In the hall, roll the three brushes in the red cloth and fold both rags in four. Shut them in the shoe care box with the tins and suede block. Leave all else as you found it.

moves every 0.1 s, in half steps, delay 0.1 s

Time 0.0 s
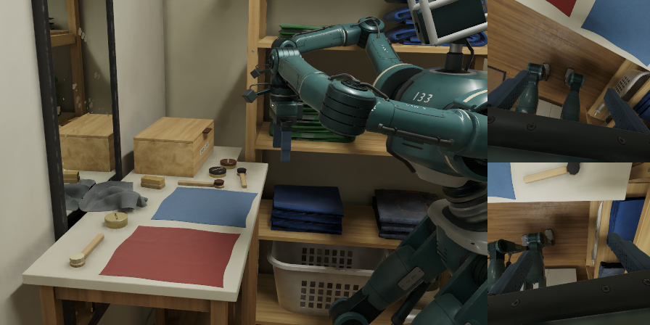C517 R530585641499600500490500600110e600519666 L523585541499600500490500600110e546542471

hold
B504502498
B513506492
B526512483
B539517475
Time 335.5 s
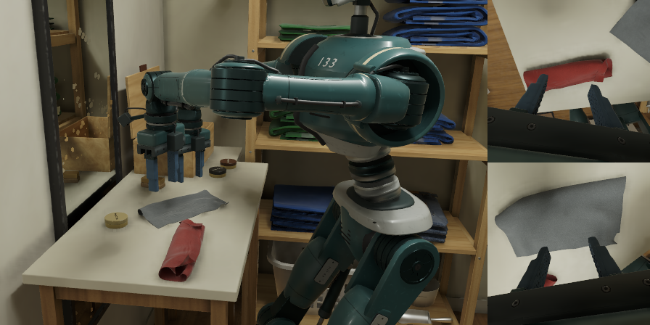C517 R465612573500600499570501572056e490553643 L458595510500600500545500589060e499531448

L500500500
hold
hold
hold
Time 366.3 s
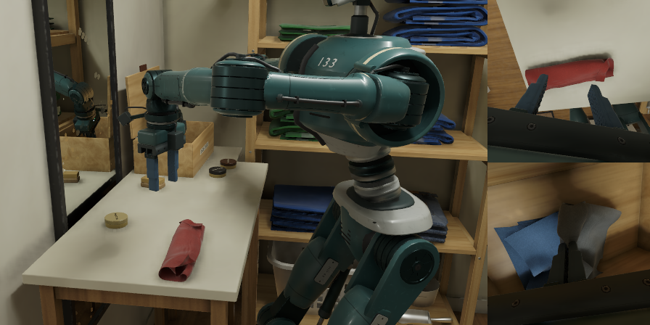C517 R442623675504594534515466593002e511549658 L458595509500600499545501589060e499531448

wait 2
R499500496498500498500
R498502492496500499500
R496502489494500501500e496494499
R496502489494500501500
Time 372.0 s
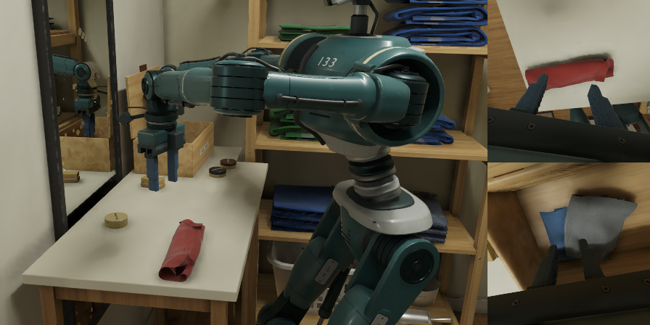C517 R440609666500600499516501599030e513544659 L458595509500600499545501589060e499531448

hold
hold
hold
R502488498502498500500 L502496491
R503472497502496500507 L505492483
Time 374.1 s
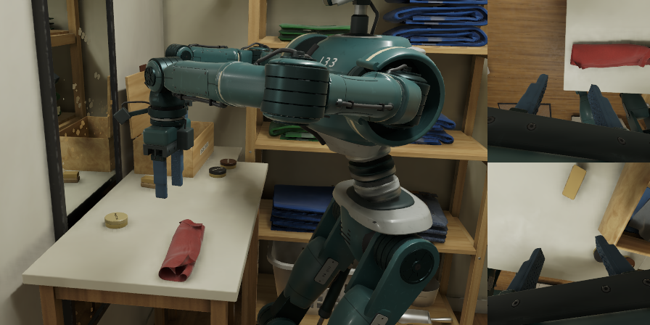C517 R455590609500600501462499592076e509543657 L467585473500600500527500596060e520527419

R516512403498468498500 L510498469500492500500
R516512403500468500504 L510498469500492500500
R516514403500468500500 L512498469500494500500
R514514403500468500504 L512498469500494500500e525496482
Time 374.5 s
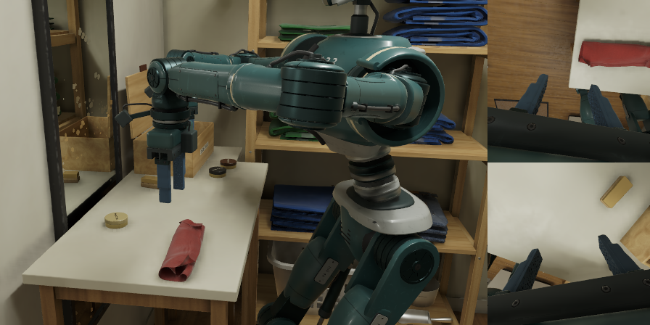C517 R459592588500600501441499581084e496549649 L469584466500600500521500598060e525527415

R515512405500466500500 L510498469500492500500e523494485
R516512403500466500504 L510498469500492500500
R514512403498468500500e444516430 L512498471500494500500
R516514403498468500504e447512423 L512498471500494500500
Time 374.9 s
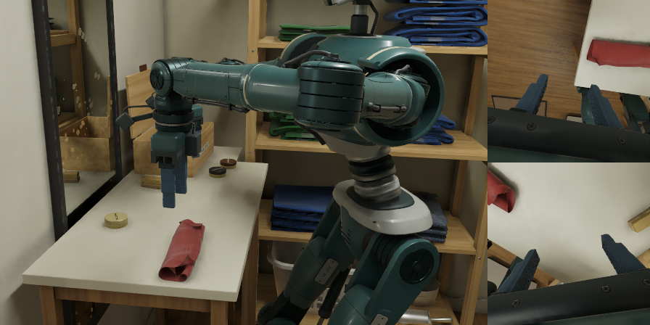C517 R462595568500600501423499564092e484554635 L472584460500600500516500599060e530527411

R515514405500468500500 L510498471500492500500
R515516405500468500500 L510500471500492498500
R513522405500470498500 L509500476
R513528405500472500500 L508500480500496500500
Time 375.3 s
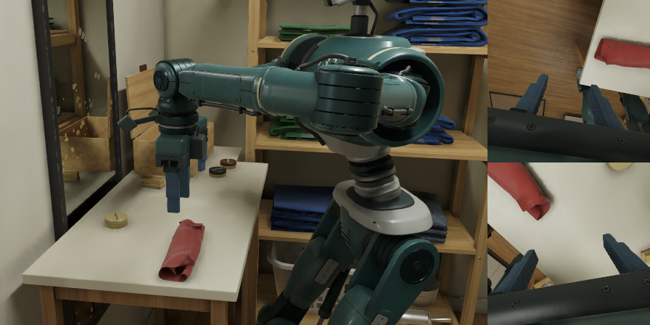C517 R465598548500600501410499545096e474557617 L474584454500600500511500599060e534528409

R513532407498472500500 L506500482
R511534408498472500500 L507500484500498500500
R509534408500474500500 L507500486500498500500
R510532410500474500500 L507500486500498500500
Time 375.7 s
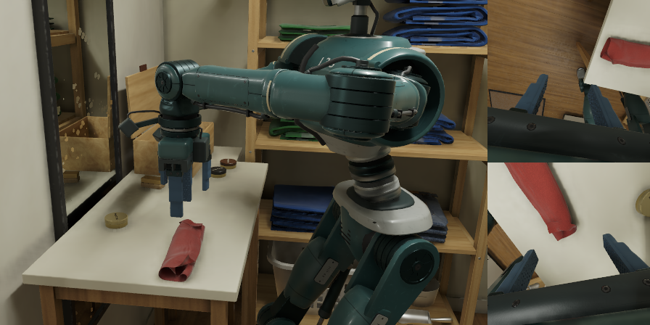C517 R467605528500600501403500525096e470561598 L476584450500600500510500600060e537528407

R510530414498474500500 L507500484500498500500
R510528420498476500500 L505500487
R508522441500484500500 L504500491500498500500
R504514460500490500500 L503500493
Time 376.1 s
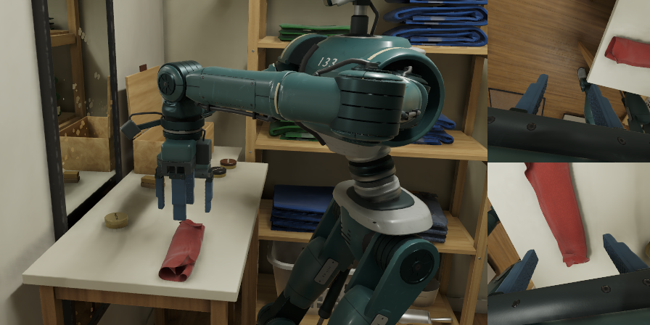C517 R469612510500600501400500508096e471563583 L477584447500600500508500600060e540529406

R500508482
R501502494498498500500
R500500500
hold
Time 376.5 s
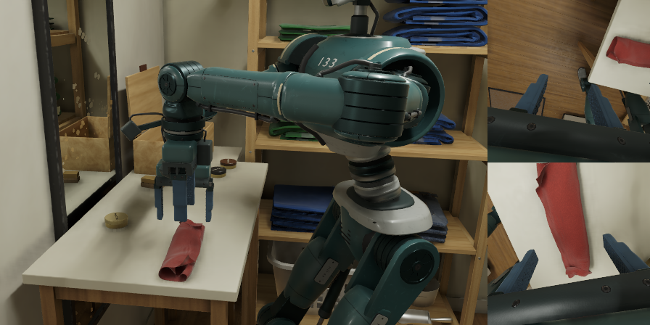C517 R469613507500600500400500505096e471564581 L477584447500600500508500600060e540529406

R500502502
R500506502
R500514500
R500528500
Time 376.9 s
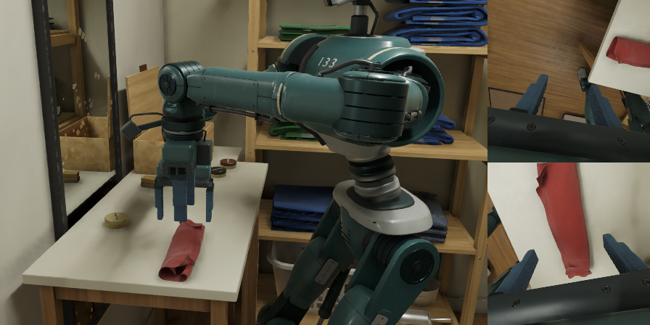C517 R469614507500600500400500505096e471564581 L477584447500600500508500600060e540529406

R502540500
R500548500
R500550500e506516501
R500550502
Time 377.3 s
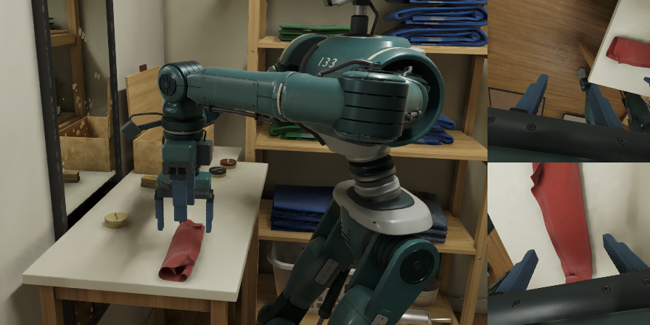C517 R469623507500600500400500505096e473568581 L477584447500600500508500600060e540529406

R500544500
R500534500
R500520500
R500510500
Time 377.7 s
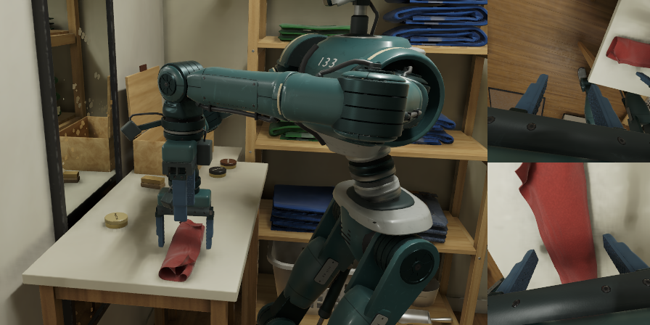C517 R469631507500600500400500505096e474571581 L477584447500600500508500600060e540529406

hold
R500500500500498500500
hold
hold
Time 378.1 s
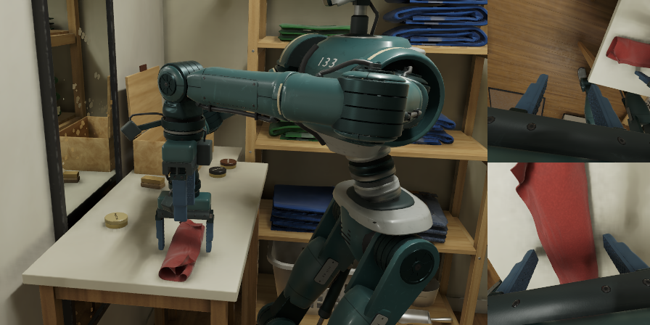C517 R469632507500600500400500504096e474571581 L477584447500600500508500600060e540529406

hold
R500502500
R500506500
R500508500
R500506500
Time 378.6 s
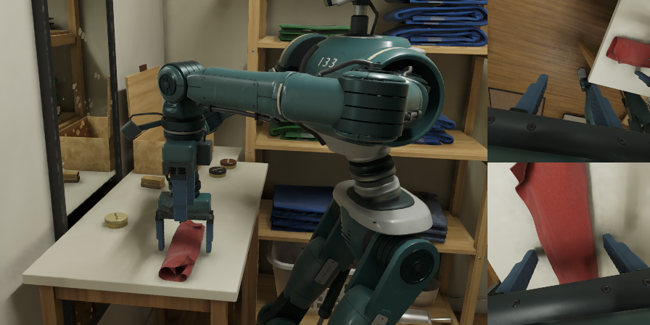C517 R469633507500600500400500504096e474572581 L477584447500600500508500600060e540529406

R500506500
R500506500
hold
hold
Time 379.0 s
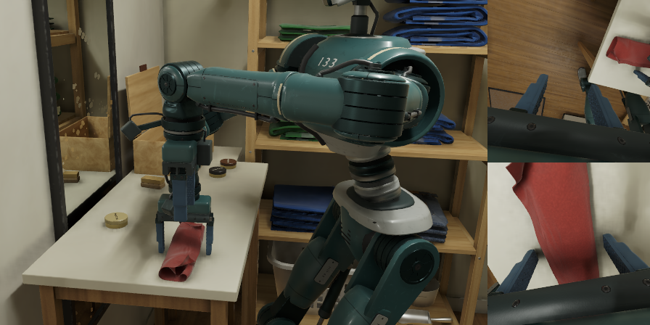C517 R469634507500600500400500504096e474572581 L477584447500600500508500600060e540529406

hold
R500500500500500500497
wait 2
R500500500500500500497
hold
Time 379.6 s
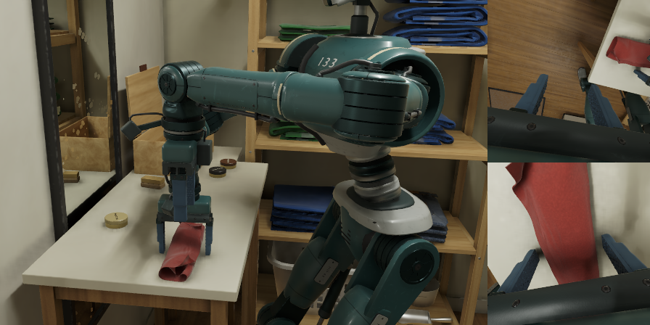C517 R469634507500600500400500504090e474572581 L477584447500600500508500600060e540529406

R500500500500500500497
hold
hold
R500500500500500500497
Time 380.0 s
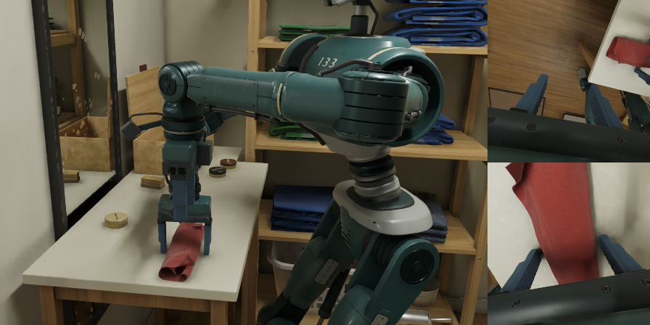C517 R469634507500600500400500504087e474572581 L477584447500600500508500600060e540529406

hold
R500500500500500500497
hold
R500500500500500500497
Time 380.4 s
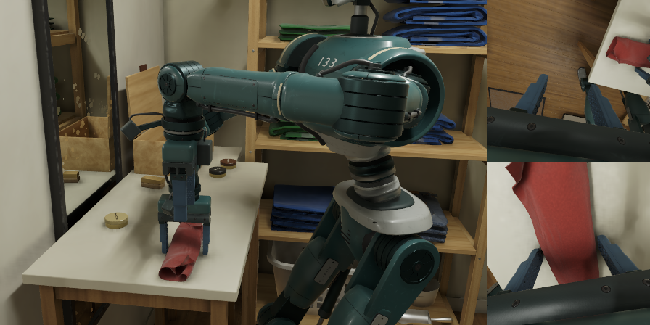C517 R469634507500600500400500504081e474572581 L477584447500600500508500600060e540529406

hold
R500500500500500500497
hold
R500500500500500500497
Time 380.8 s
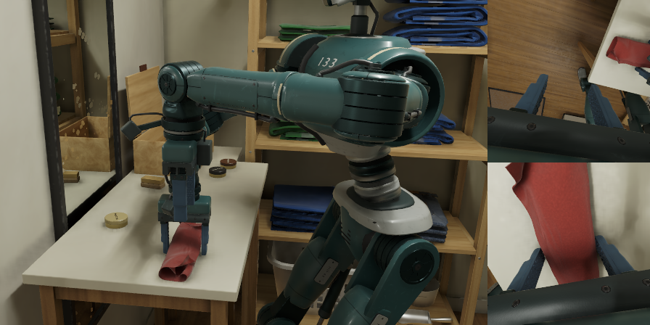C517 R469634507500600500400500504075e474572581 L477584447500600500508500600060e540529406

hold
R500500500500500500497
hold
R500500500500500500497
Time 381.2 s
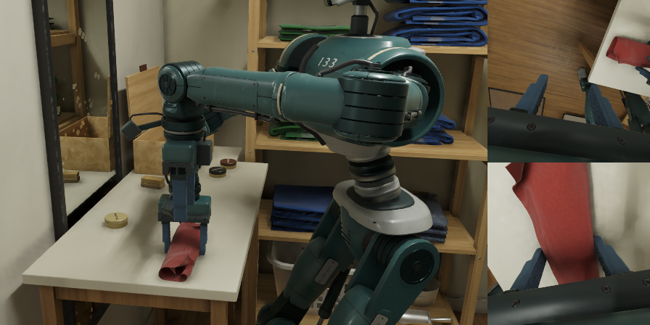C517 R469634507500600500400500504069e474572581 L477584447500600500508500600060e540529406

hold
R500500500500500500497
hold
R500500500500500500497
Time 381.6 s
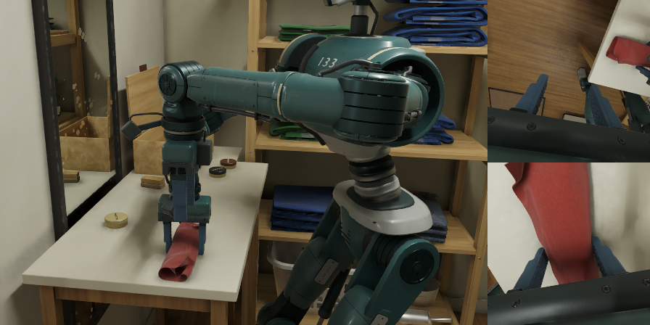C517 R469634507500600500400500504063e474572581 L477584447500600500508500600060e540529406

hold
hold
hold
R500500500500500500497
hold
